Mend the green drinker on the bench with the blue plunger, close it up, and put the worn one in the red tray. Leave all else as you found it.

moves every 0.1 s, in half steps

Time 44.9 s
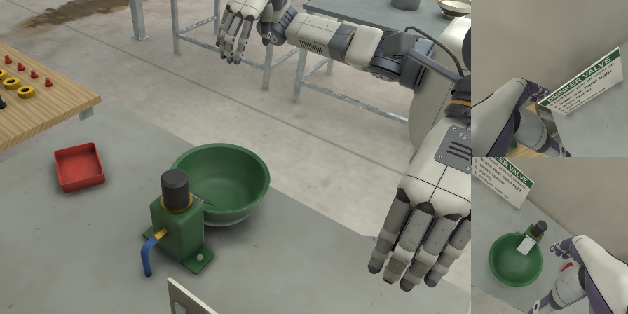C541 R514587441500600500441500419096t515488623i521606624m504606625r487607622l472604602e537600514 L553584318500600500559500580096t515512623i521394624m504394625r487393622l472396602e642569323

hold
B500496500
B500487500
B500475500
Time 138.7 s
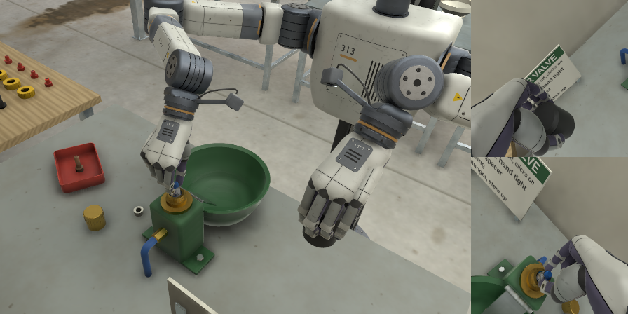C541 R478634382500600500463500407006t515532624i515561625m507545563r490543556l478542551e461587485 L540609345500600500572500569048t515487624i521425625m504424625r487432622l472430610e639577346

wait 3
Rt501510497i501490497
Rt500503499i500497499
Rt500499500i500501500
Rt500497500i500503500
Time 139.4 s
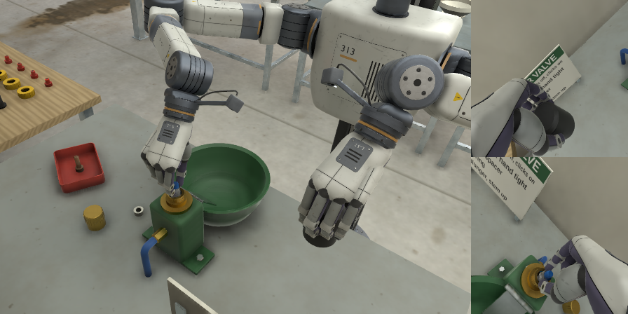C541 R478634382500600500463500407008t515531624i515562625m507545563r490543556l478542551e461587485 L540609345500600500572500569048t515487624i521425625m504424625r487432622l472430610e638577346

Rt500495500i500506500m500500501
Rt500491500i500509500m500500502r500499502l500499501
Rt500494500i500507500m500499507r500498506l500498505
R500498500i500503500r500498505l500498504
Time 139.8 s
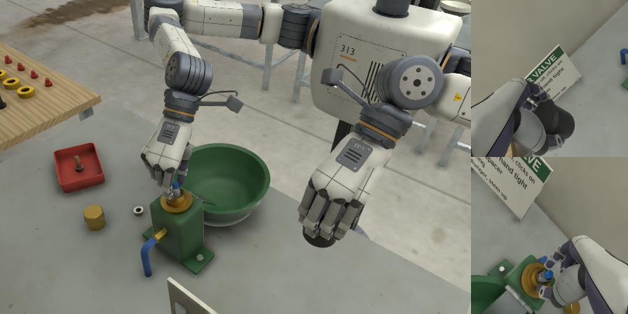C541 R478634382500600500463500407019t515523624i515571625m507544567r490541559l478540553e461587485 L540609345500600500572500569048t515487624i521425625m504424625r487432622l472430610e638577346

Rm500500506r500497505l501499506
Rm500500506r500498503
R500492500m500500502r500499503l501500504
R500468500m500500502l500500502
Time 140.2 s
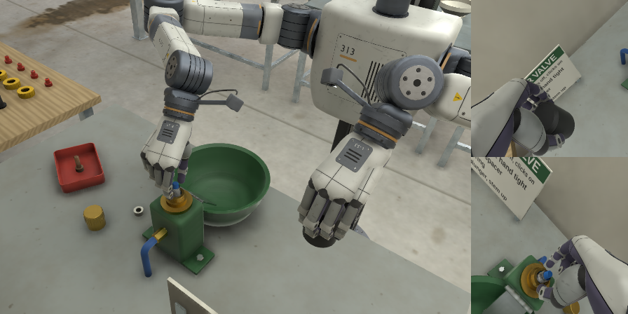C541 R478633382500600500463500407019t515523624i515570625m507544572r490539564l479539558e461587485 L540609345500600500572500569048t515487624i521425625m504424625r487432622l472430610e638577346

R498446501m500500502r500500502
R490436509r500501501l500500501
R475444521500504500500t500498500i500502500r500501501
R450472541500508500500r500501501
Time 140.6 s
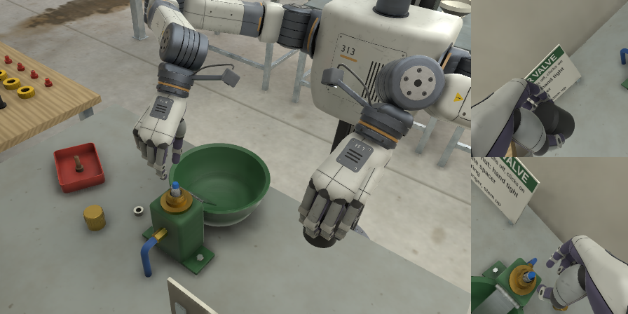C541 R474621385500600500461500408020t515522624i515571625m507544574r490540565l478539560e461583487 L540609345500600500572500569048t515487624i521425625m504424625r487432622l472430610e638577346

R431502558500512500500e497506562
R420524566500514500500e498514572
R422532565500516500500e501518567
R429550559500516500500e503522560
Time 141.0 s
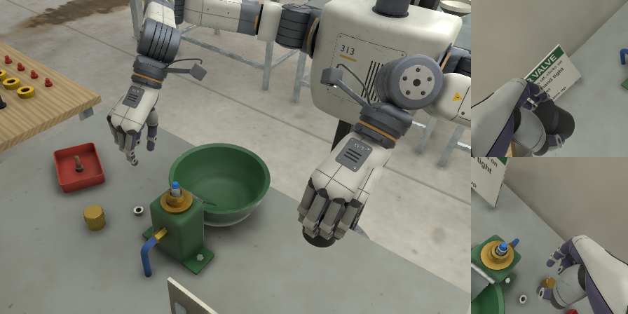C541 R458626398500600500452500412022t515521624i515572625m507544575r490540566l479539560e461585501 L540609345500600500572500569048t515487624i521425625m504424625r487432622l472430610e638577346

R440566549500512500500e503528549
R457586535e502534533 Li499514497r500499500
R473600521e502530518
R489606510501502502500
